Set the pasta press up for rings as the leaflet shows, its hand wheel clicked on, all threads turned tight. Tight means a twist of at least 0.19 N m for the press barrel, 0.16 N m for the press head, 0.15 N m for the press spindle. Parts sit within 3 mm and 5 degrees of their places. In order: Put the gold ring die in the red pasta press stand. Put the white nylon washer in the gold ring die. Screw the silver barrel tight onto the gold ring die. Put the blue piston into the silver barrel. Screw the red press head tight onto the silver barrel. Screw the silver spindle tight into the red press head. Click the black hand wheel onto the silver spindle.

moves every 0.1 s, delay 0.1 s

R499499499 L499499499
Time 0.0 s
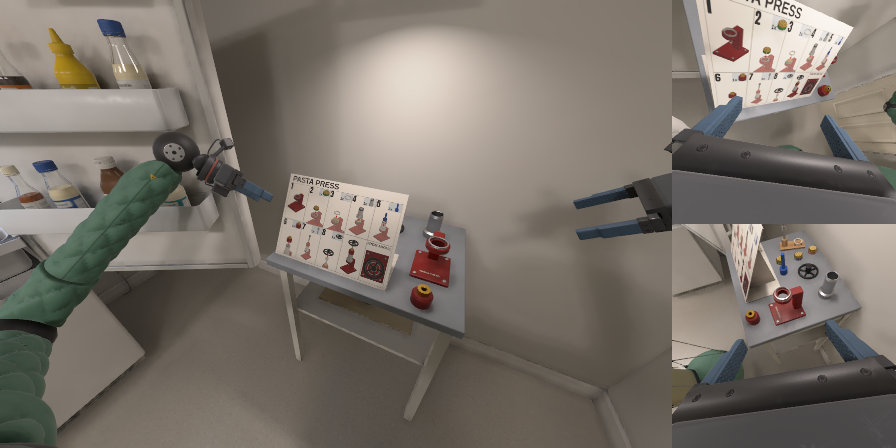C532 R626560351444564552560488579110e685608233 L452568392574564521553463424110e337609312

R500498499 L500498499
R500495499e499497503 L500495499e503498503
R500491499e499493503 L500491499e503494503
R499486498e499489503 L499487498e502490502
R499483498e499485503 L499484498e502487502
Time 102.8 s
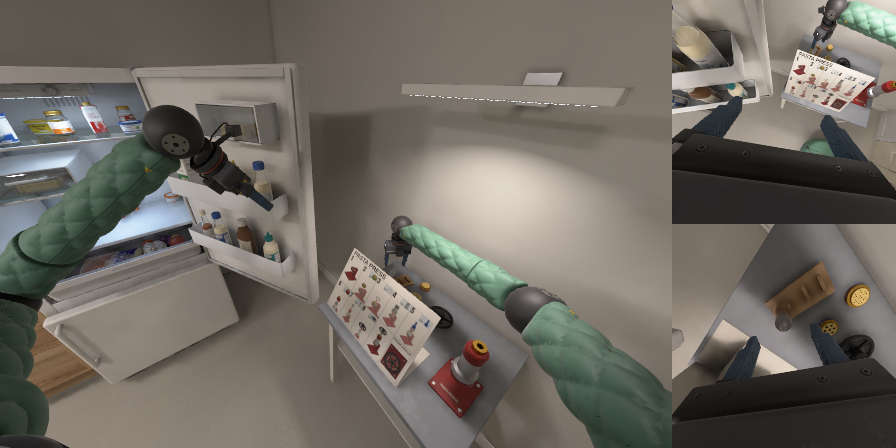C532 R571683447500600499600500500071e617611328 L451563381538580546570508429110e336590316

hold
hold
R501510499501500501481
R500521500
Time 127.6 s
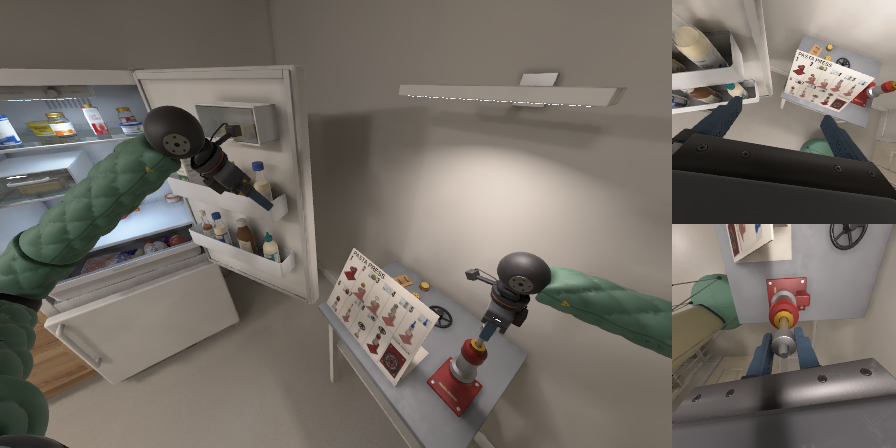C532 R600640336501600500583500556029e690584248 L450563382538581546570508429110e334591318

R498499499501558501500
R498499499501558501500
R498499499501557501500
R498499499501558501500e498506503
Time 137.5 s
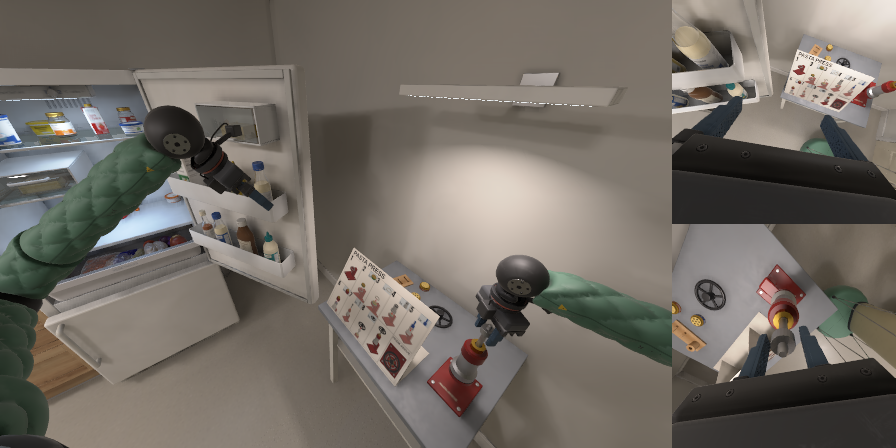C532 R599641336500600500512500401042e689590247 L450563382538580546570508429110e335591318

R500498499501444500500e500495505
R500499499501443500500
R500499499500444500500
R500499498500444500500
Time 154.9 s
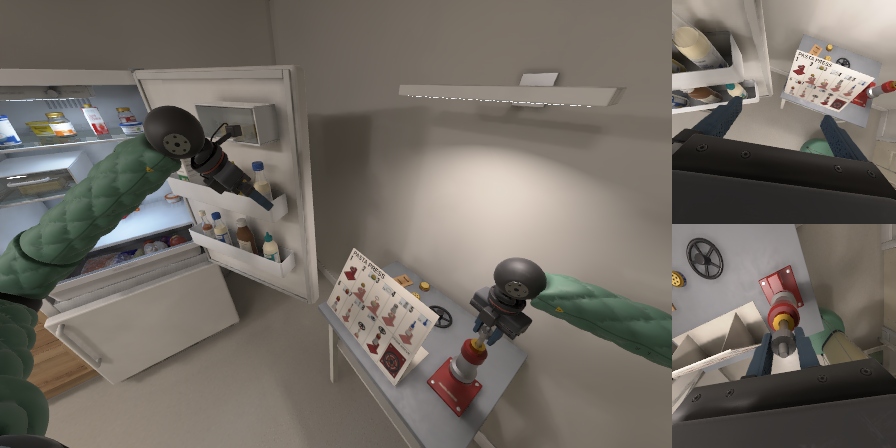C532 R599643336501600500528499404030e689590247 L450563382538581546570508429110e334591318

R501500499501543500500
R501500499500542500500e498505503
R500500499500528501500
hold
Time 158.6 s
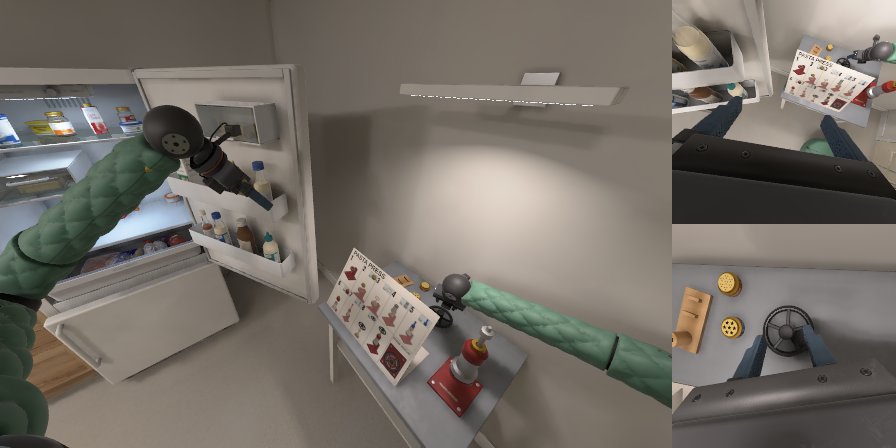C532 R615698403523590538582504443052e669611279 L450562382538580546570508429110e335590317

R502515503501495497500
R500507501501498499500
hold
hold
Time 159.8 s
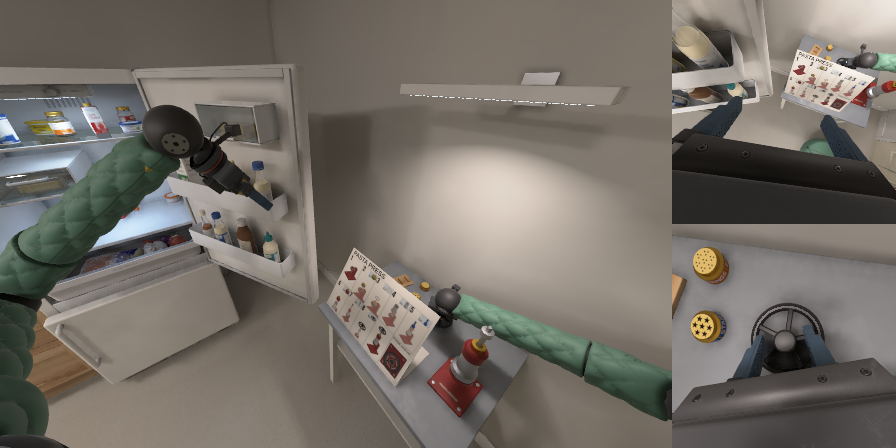C532 R615714404525588540585500448052e663618281 L450562381538580546570508429110e335590317

hold
hold
R500499499
R500499499500500501460
R500499499500500501460
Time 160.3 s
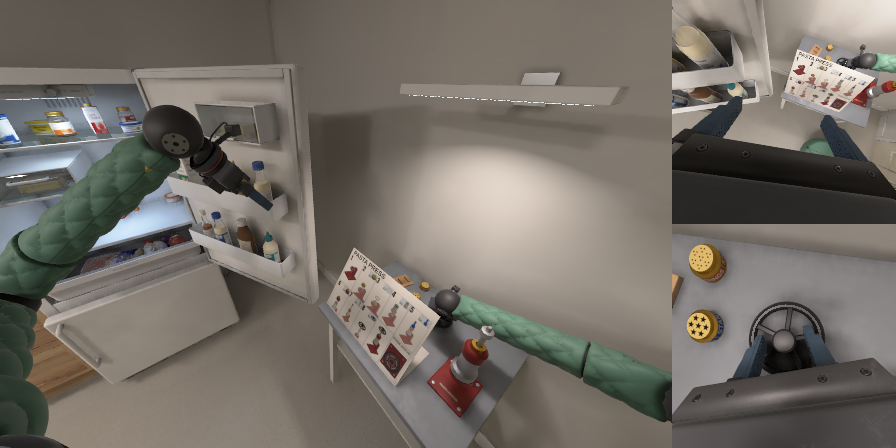C532 R615715404525588540585500448052e663619282 L450562382538580546570508429110e335590317

R501498499500500500460
R501498499500500500460
hold
hold
R500496499
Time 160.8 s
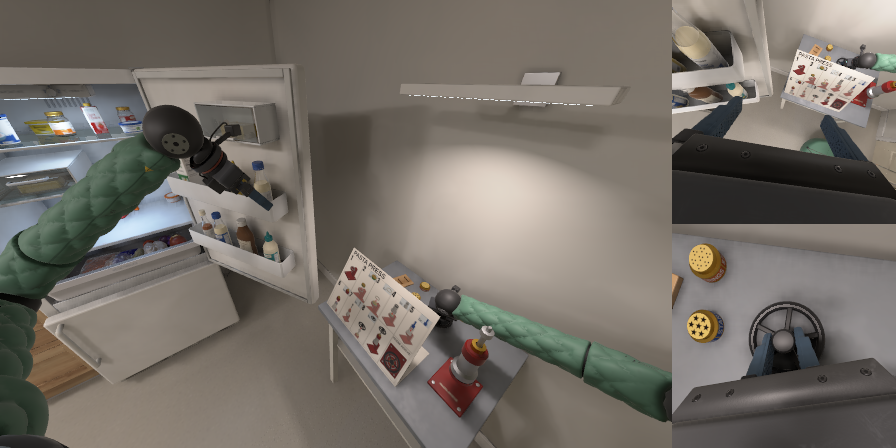C532 R615715404524588540585500448029e663619281 L450562381538580546570508429110e335590317

R500485498500498500500e501492505
R500471497499495500500e507484503
R499456492499492500500e514478498
R496448487498489501500e518475493
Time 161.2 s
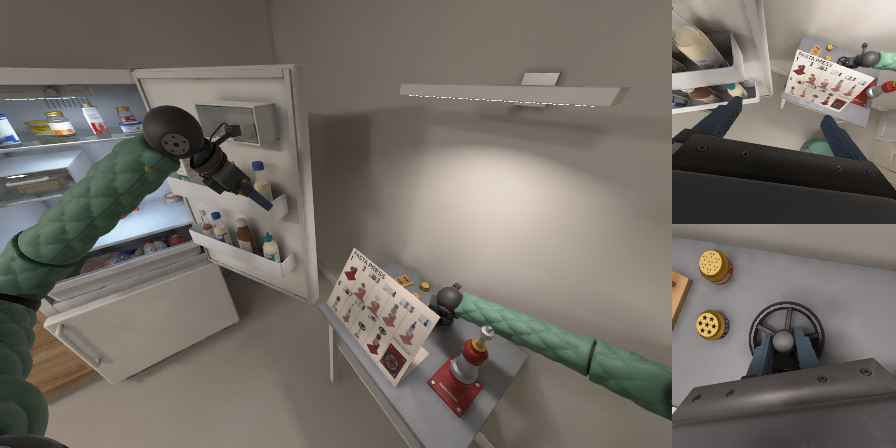C532 R615710404523588541587500451029e665615281 L450563381538580546570508429110e334590317

R497445483498488501500e519473490
R496444481498487501500e518472489
R495446478498487501500e518473486
R495448476498487501500e516474486
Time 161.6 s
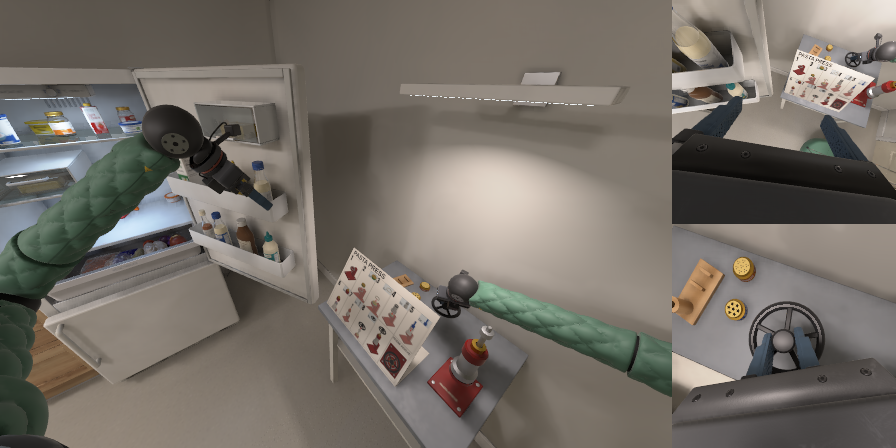C532 R613688398516590542594499466029e675603275 L450562381538580546570508429110e334590317

R495448475498487500500e516474485
R494449474499488500500e514475485
R494447473499487501500
R494448472499487501500
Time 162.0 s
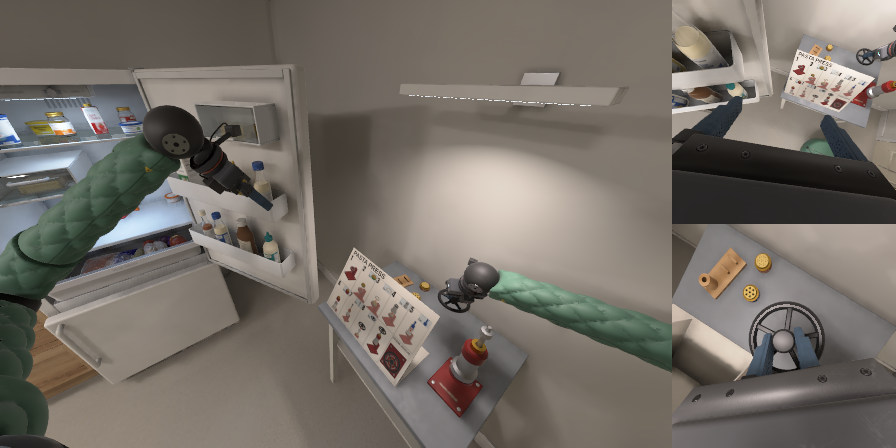C532 R611667388508590542599499483029e682592267 L450563382538580546570508429110e334590317

R494450470499487501500
R493450468500487501500
R493452467500487501500
R492452465501487500500e511477476
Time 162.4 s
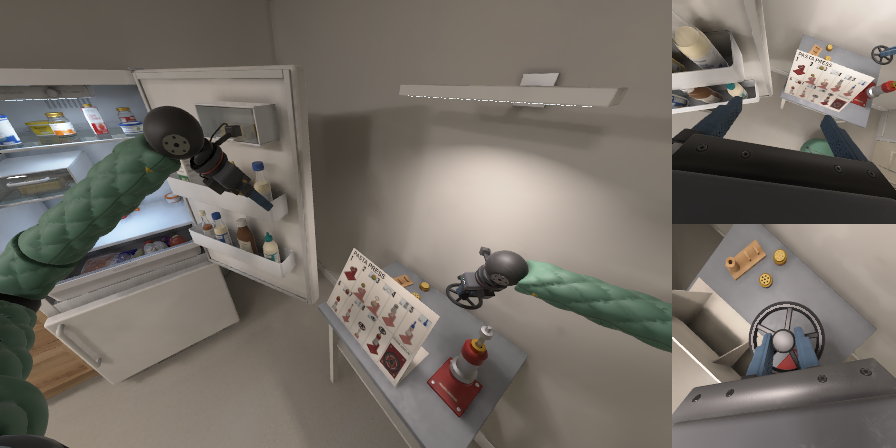C532 R608647377499591542600500502029e688582256 L450563382538580546570508429110e334591317

R491456463501487500500e510478475
R491457460501487501500e509479472
R491462457501487501500
R490467454502487501500
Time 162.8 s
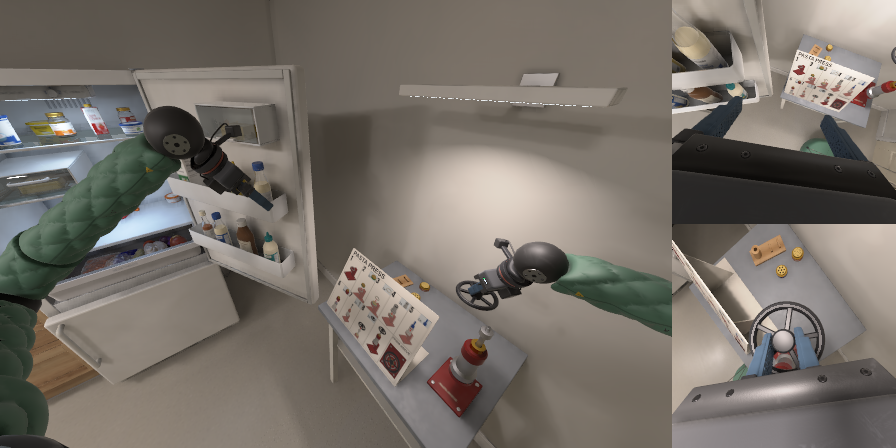C532 R605628362491590543598500521029e693572243 L450563382538580546570508429110e334591317

R489476451502488501500
R490487451502488501500
R493502464501490500500
R496513480501493500500
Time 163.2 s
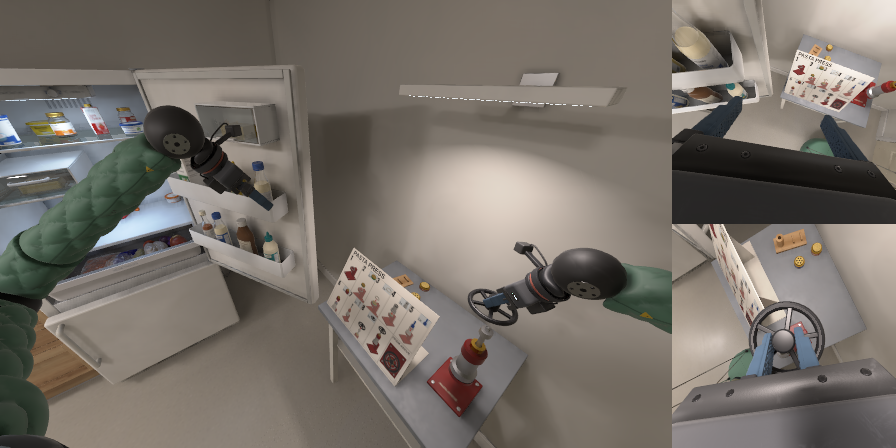C532 R600618343482589543593500538029e696565226 L450562382538580546570508429110e334591318

R498514493501496500500
R499508498
R499503499500499500500
R499501498
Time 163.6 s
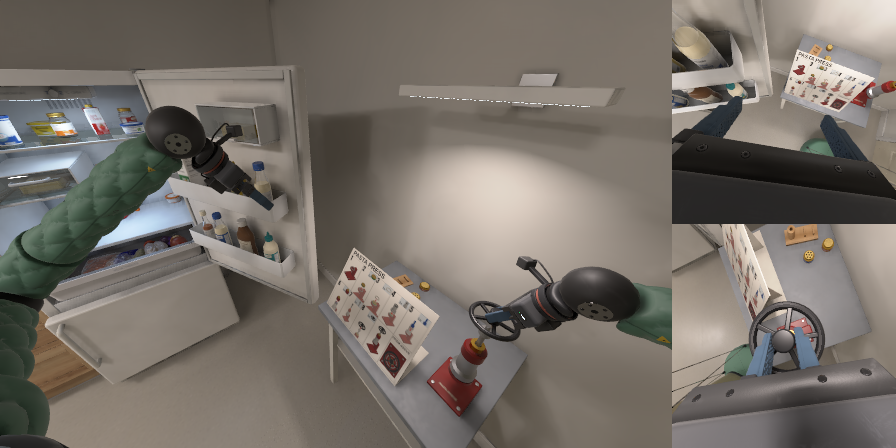C532 R599623338479588543590500544029e696565222 L451563383538581546570508429110e335591319

hold
hold
hold
hold
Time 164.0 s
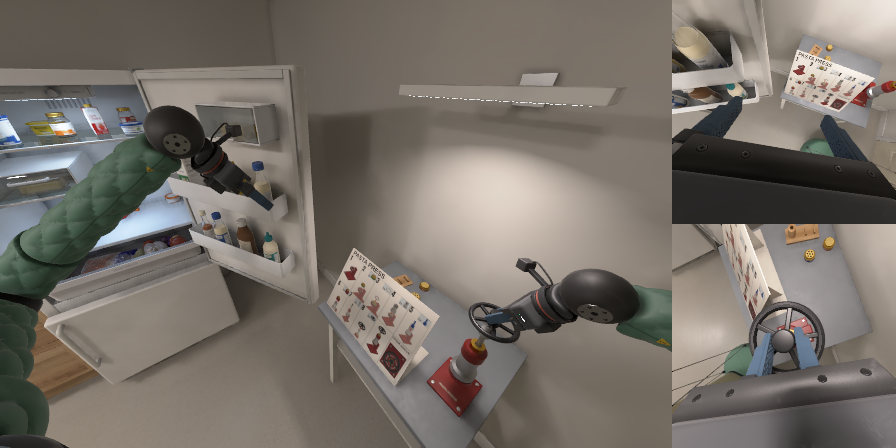C532 R599624338479588543590500545029e696565221 L450562382538580546570508429110e334591318

R499506500
R499513500
R499514500
R499509499
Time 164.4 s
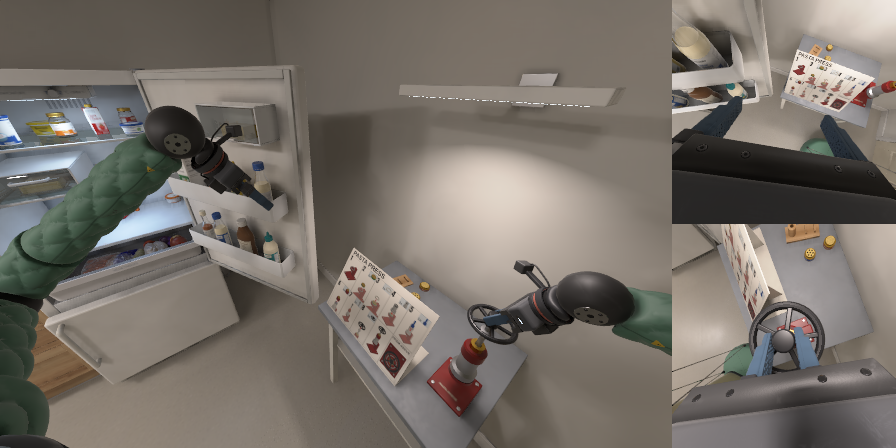C532 R599627338479588542590500545029e696566222 L450563382538581546570508429110e335591318

R499507498
R500507498
R499508499
R499507499
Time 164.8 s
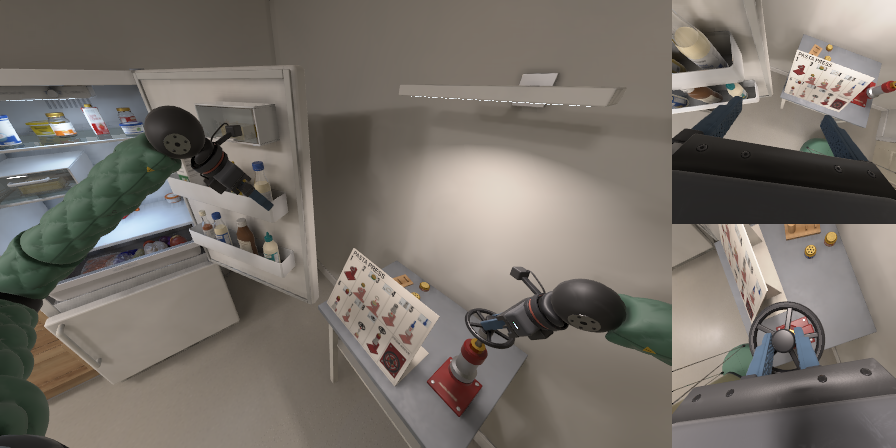C532 R599631338479588542590500544029e696568222 L450563382538580546570508429110e334591318

R499507499
R499509499
R499512499
R499514499
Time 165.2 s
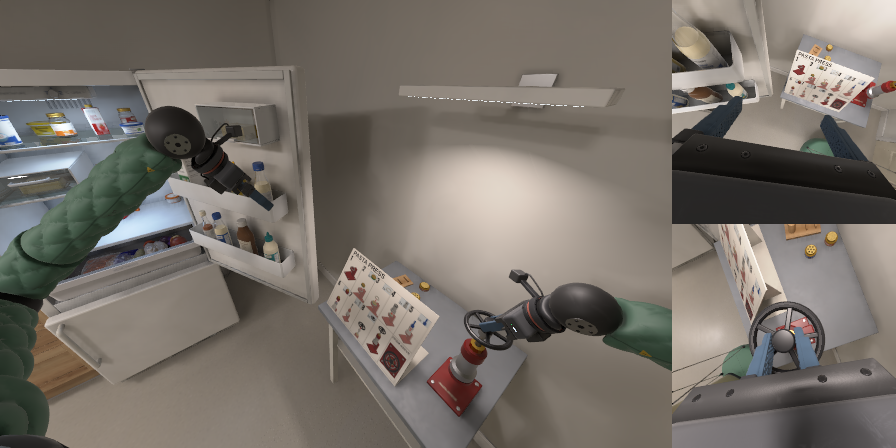C532 R599632338479588543590500544029e696568223 L451563382538580546570508429110e335591319

R499515499
hold
hold
hold
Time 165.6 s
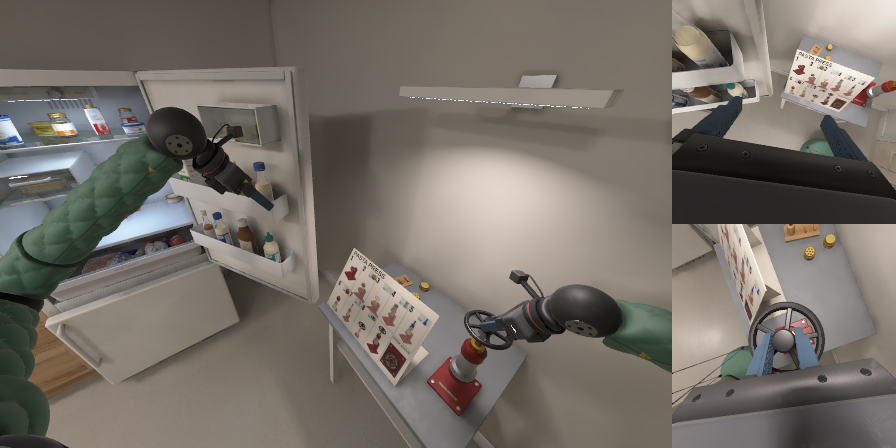C532 R600633339479587545590499544029e696568223 L451563383538580546570508429110e335591320

R499510499
R499505499
R499500499e500500508
R499497499e500499507
R499496499e500499506
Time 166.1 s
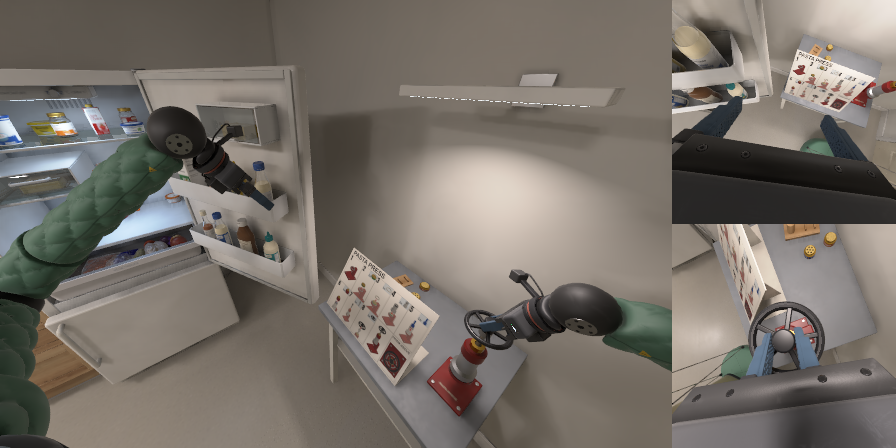C532 R599632338480588543590499544029e696568223 L451563383538581546570508429110e335591319

hold
hold
hold
R499496499500500501540
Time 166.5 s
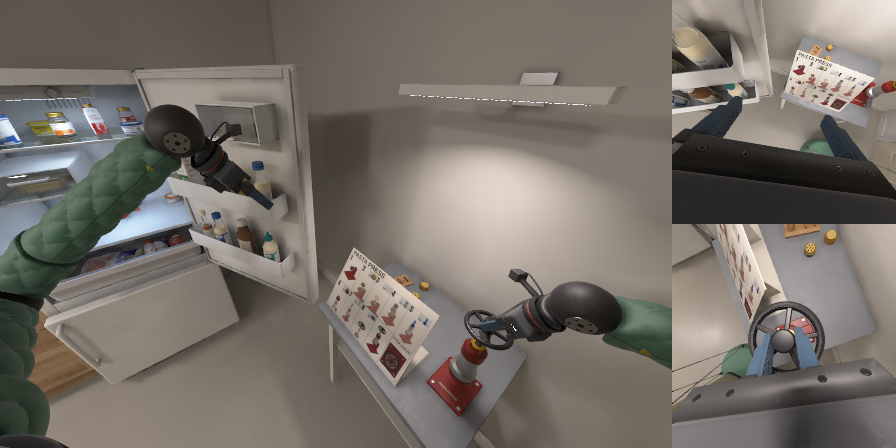C532 R599632338480588542590499544029e695567223 L450562382538580546570508429110e335591319

R499496499500500501540
R499496499500500501540
R499497498500500500531
hold
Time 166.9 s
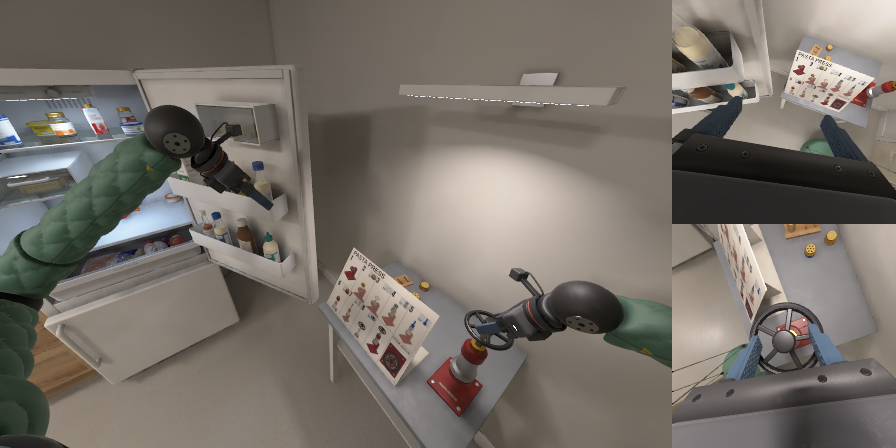C532 R599631338479588542590500544071e696567223 L450562382538580546570508429110e335591318

hold
R499497499
R499486499
R500473499
